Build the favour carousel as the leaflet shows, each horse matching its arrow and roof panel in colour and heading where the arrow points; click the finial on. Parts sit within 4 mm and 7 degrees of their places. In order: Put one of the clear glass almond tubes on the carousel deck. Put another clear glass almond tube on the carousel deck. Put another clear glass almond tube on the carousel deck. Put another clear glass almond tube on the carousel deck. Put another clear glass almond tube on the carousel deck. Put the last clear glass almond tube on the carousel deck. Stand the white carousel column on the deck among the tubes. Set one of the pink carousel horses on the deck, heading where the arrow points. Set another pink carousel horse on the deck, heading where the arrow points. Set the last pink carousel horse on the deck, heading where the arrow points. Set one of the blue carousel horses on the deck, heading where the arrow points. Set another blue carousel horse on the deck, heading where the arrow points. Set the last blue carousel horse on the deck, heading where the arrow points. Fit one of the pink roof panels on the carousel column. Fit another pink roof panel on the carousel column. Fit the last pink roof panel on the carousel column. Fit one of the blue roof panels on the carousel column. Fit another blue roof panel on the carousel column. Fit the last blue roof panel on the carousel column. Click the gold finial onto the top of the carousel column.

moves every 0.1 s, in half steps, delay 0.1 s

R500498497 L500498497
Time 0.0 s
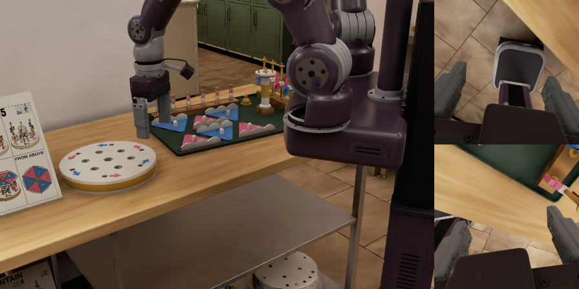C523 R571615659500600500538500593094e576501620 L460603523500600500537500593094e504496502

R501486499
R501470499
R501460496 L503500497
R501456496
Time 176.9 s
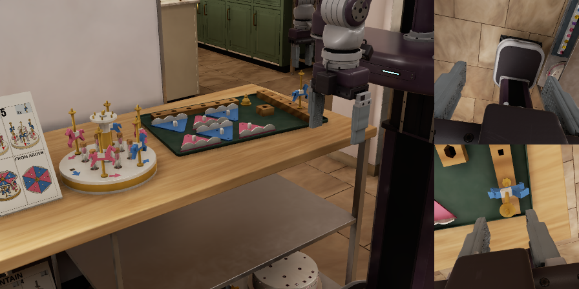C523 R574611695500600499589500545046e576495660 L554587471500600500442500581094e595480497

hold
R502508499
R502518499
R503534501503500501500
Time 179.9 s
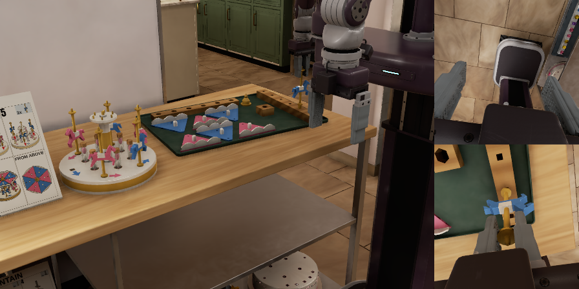C523 R575620696500600501589500546021e576501663 L554587471500600500442500581094e595480497

R502470499
R500484500
hold
hold
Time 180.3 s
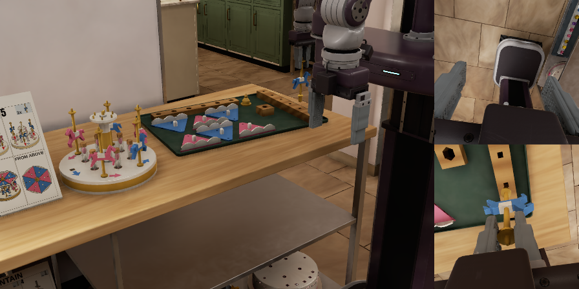C523 R574613695500600501589500546021e576496660 L554587471500600500442500581094e595480497

hold
hold
B506500500
B518500500
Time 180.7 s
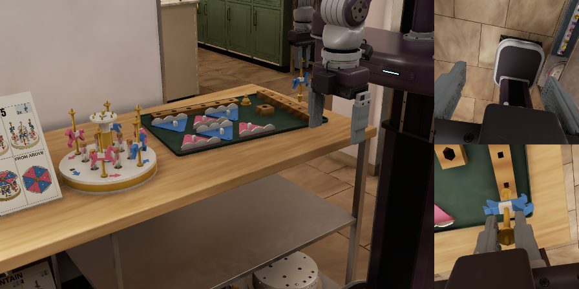C523 R574613695500600500589500546021e576496660 L554587471500600500442500581094e595480497

B530500500
B541500500
B550500500
B557500500
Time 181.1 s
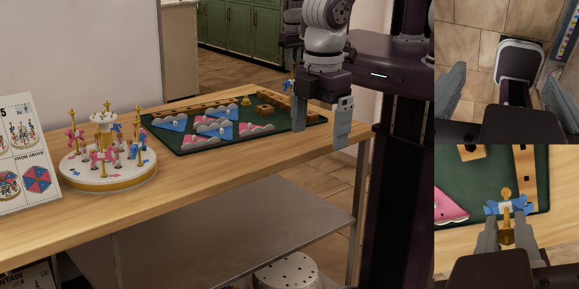C523 R562613687500600500589500546021e566496653 L542587462499600500442500581094e585480490

B561500500
B562499500
B561499500
B558500500
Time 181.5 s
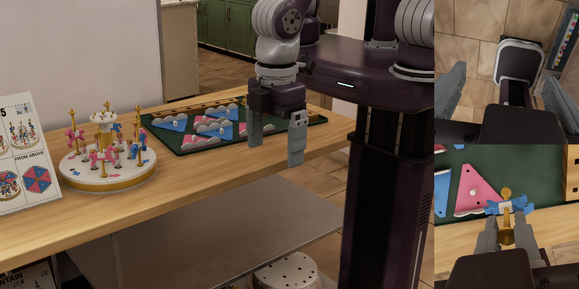C523 R540613671500600501589500546021e545496638 L520587447500600500442500581094e564480475

B553500500
B544500500
B533500500
B521500500
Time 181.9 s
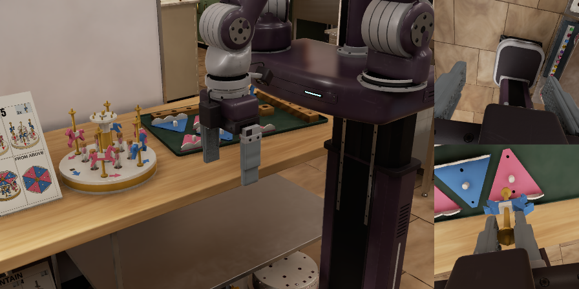C523 R522613658500600501589499546021e526496625 L501588434500600500442500581094e545480461

B510500500
hold
hold
hold
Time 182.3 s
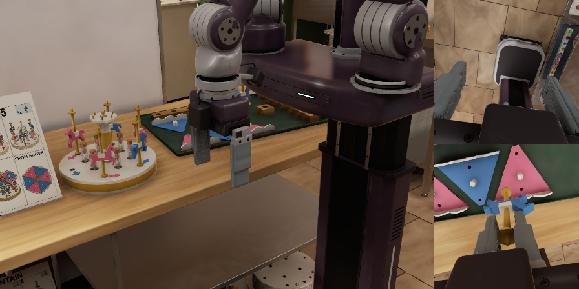C523 R520613657500600501589500546021e521496622 L499587432500600500442500581094e540480458

hold
R489492490500504500500
R477486481502508499500
R454468462503518501500
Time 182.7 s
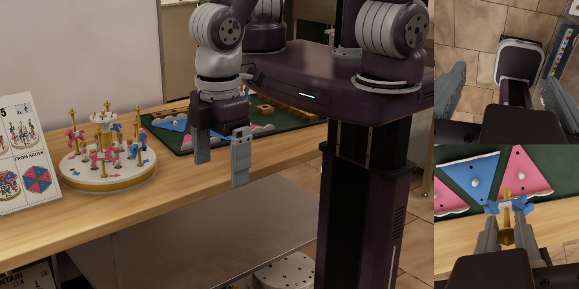C523 R518612656500600501590500544021e521495621 L499587432500600500442500581094e540480458

R427450444504528502500
R409436426505534504500
R401426417506538506500
R400424415506538510500
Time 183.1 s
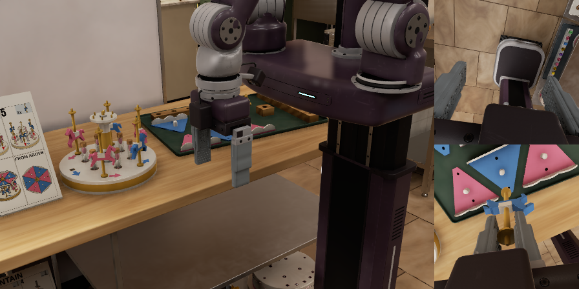C523 R501601643500600506597499523021e512485610 L499587432500600500442500581094e540480458

R402424419504538511500
R402424421500540512500
R402424426497538514500
R400426430494538513500
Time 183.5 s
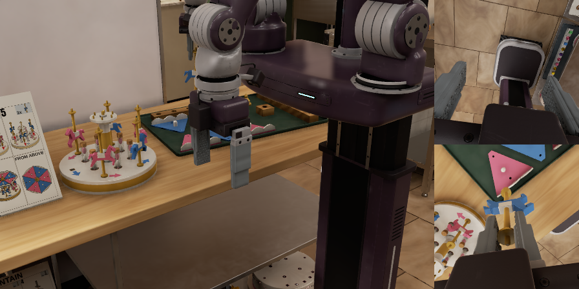C523 R479584625495599511600506493021e506472589 L499587432500600500442500581094e540480458

R399434432492538510500
R396450432491538508500
R396468432489538509500
R394482433489540509500
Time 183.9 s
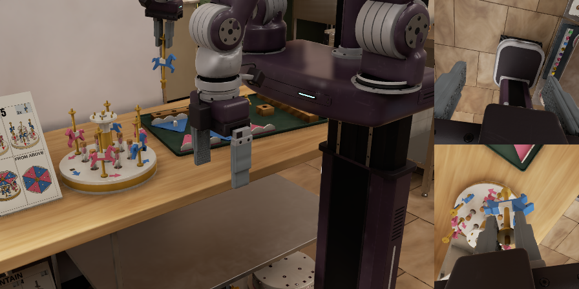C523 R457572610491599508593511465021e504467576 L499587432500600500442500581094e540480458

R394494433491540508500
R394498433491538508500
R396498432490538506500
R395498430491538505500
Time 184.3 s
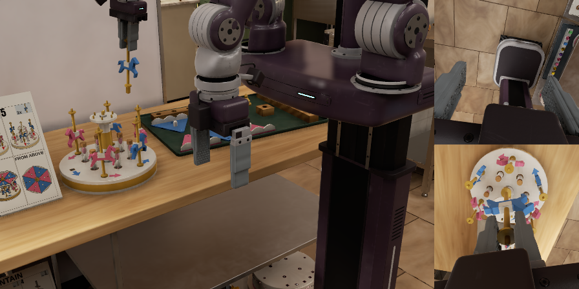C523 R437571597489599505580512441021e493470573 L499587432500600500442500581094e540480458

R393502431491536505500
R393512431493530504500
R397528433495522503500
R410558442495512503500
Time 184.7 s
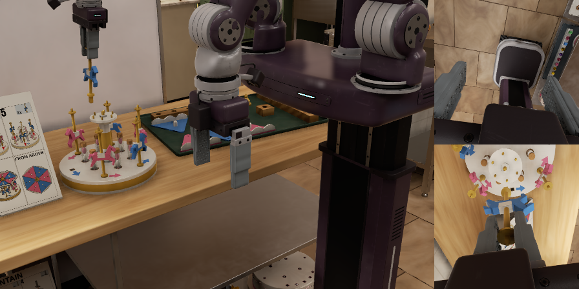C523 R411573580489599503560509420021e477478569 L499587432500600500442500581094e540480458

R426586454496504500500
R451600473498500497500
R472604489499500494500
R485602498498500492500
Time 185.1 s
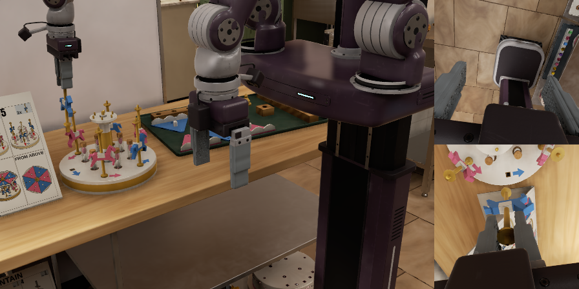C523 R396592571493600501557505418021e460495565 L499587432500600500442500581094e540480458

R491594501499500491500
R494566501500500493500
R497536499
R502514499499498498500
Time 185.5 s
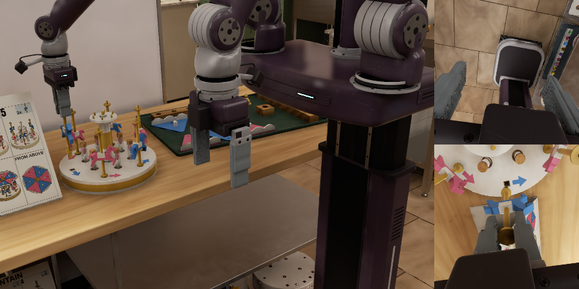C523 R393609571499600500557501418021e451512566 L499587432500600500442500581094e540480458

hold
hold
R503500501
hold
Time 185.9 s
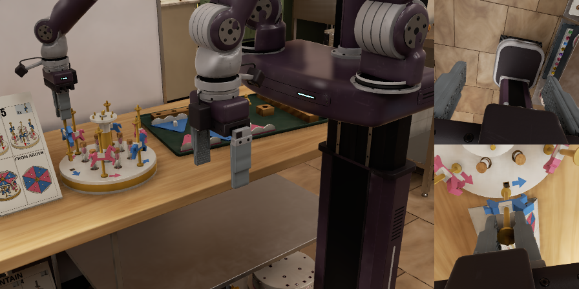C523 R393610571500600500558500419021e451514566 L499587432500600500442500581094e540480458

R502502499
R503506498
R504508500499502503500
R504508500
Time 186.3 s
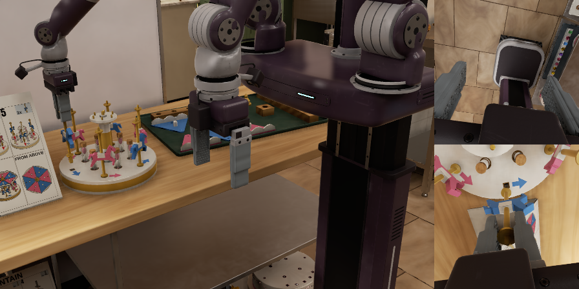C523 R393612571500600500558500418021e450515566 L499587432500600500442500581094e540480458

R504506500
R504508500
R503508498
R502508499
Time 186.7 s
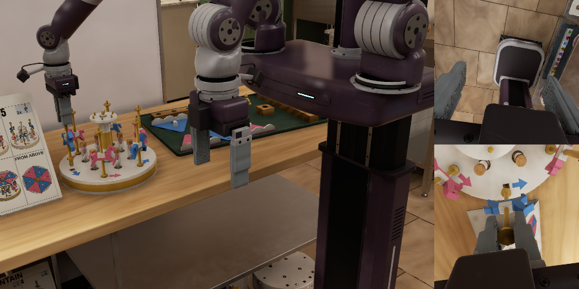C523 R394614571499600500557500418021e450516566 L499587432500600500442500581094e540480458

R503508501
R503508501
R502508499
R502508499
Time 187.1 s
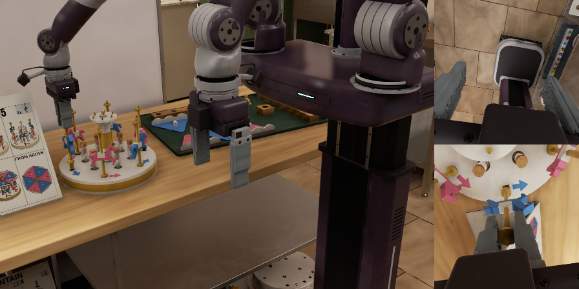C523 R394617571499600500557500418021e450518566 L499587432500600500442500581094e540480458

R503508498
R504510500
R504510500
R503508501
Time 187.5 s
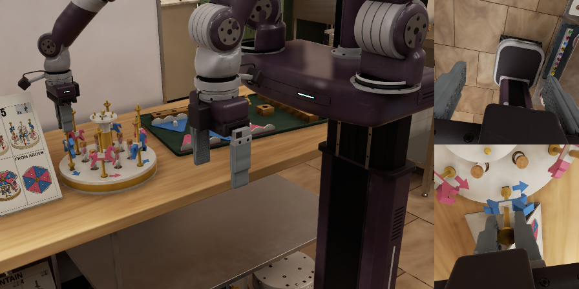C523 R394620571499600500557500418021e449520566 L499587432500600500442500581094e540480458

R502508499
R502508499
R503508501
R504508500
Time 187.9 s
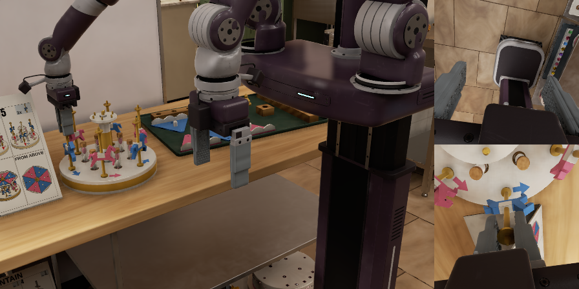C523 R393622571499600500557500418021e449522566 L499587432500600500442500581094e540480458

hold
hold
R502498499
hold
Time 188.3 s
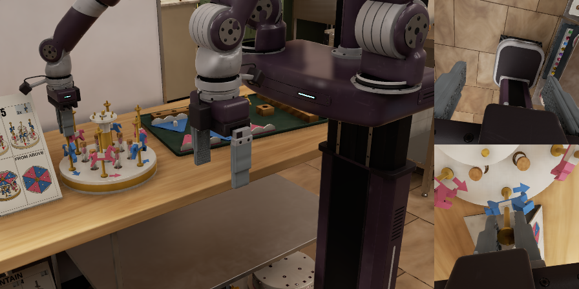C523 R394622571499600500557500418021e449522566 L499587432500600500442500581094e540480458

hold
hold
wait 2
R504498500500504500500
R504498500501508502500
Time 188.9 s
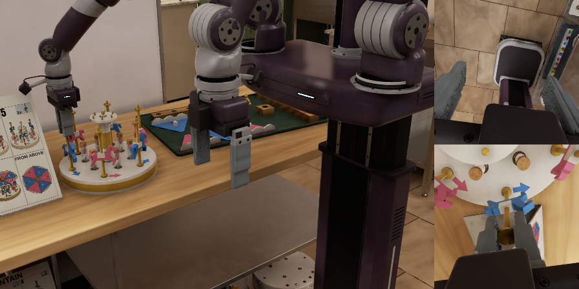C523 R393622571499600500557500418021e449522566 L499587432500600500442500581094e540480458

R504498500501510502500
R504498500500510500500
hold
hold
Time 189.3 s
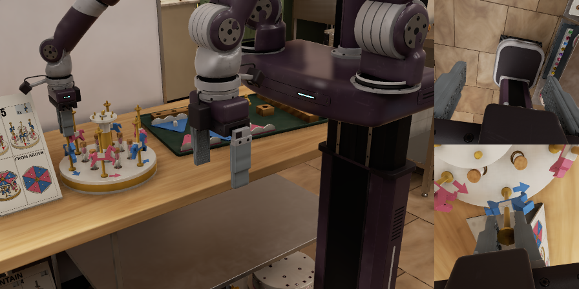C523 R394622571498600500552501414021e449522566 L499587432500600500442500581094e540480458

hold
hold
R504498500
R505498501
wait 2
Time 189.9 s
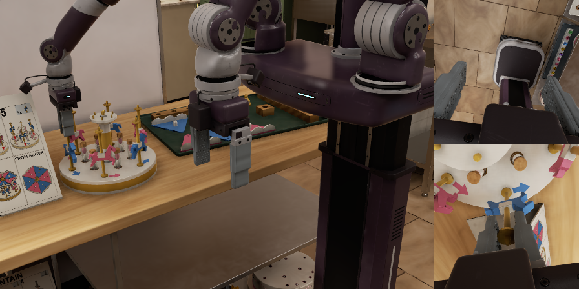C523 R394622571498600500551501414021e449522566 L499587432500600500442500581094e540480458

hold
R503498498500500500525
hold
R503498501
hold
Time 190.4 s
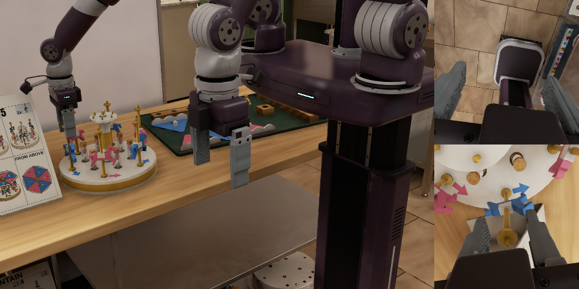C523 R394623571499600500551501414046e449522566 L499587432500600500442500581094e540480458

hold
hold
R503486498
R503468498
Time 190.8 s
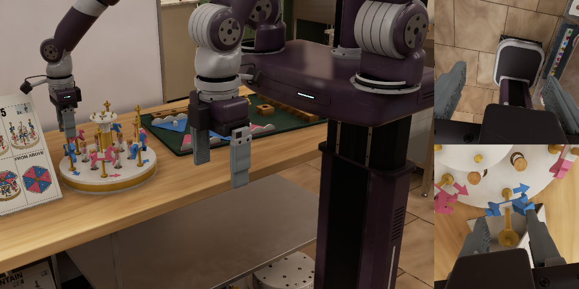C523 R394622571499600500551500414046e449522566 L499587432500600500442500581094e540480458

R502436499
R504412502
R515402514500492500500
R527408530500482500500
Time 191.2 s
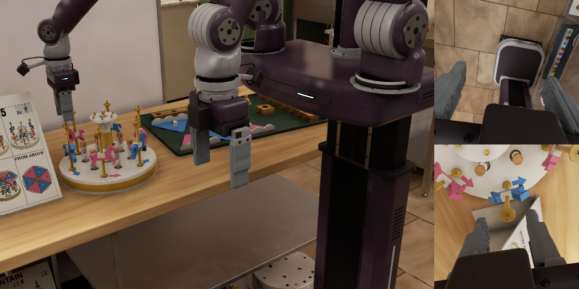C523 R395608572498600500552501415046e451512566 L499587432500600500442500581094e540480458

R550438556499466498500
R570466582499452498497
R581486596500444500500
R584496601502440499500
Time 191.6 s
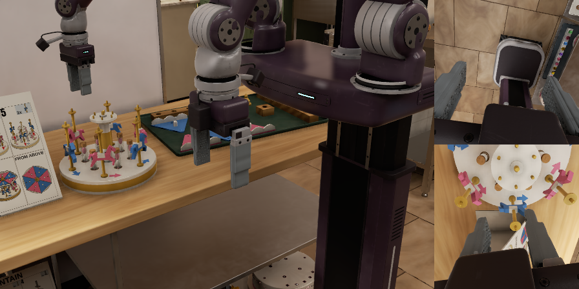C523 R406596586498600499574501433043e460498573 L499587432500600500442500581094e540480458

R586498600502440499500
R587498599502440499500
R586502600502440499500
R586510600501440497497
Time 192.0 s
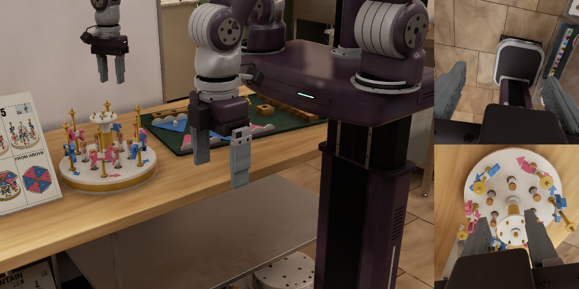C523 R424597608498600499596502473043e469492585 L499587432500600500442500581094e540480458

R587528602502438499500
R587548602502438499500
R586562600502440499500
R587572602502440499500
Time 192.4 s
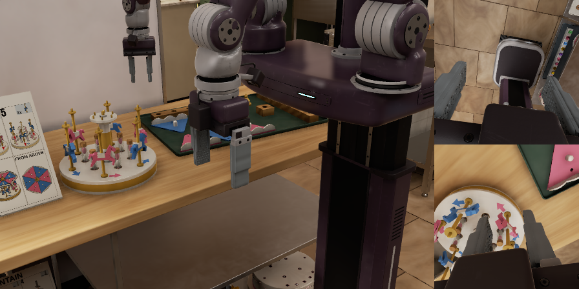C523 R442605631499600498598501519040e476495599 L499587432500600500442500581094e540480458

R588576601503440501500
R587576599503440501500
R586576600503438501500
R587578602503438501500
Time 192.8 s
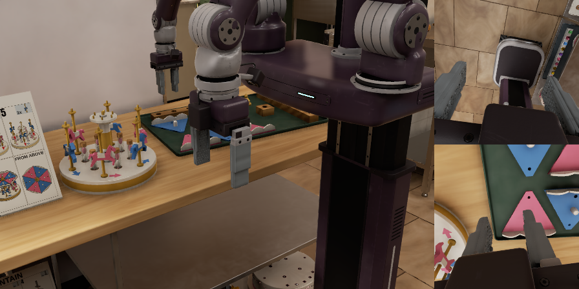C523 R460621653499600498579502561040e483508616 L499587432500600500442500581094e540480458

R586578600505440501500
R586576600505440501500
R580568594504444500500
R570558582503450501500
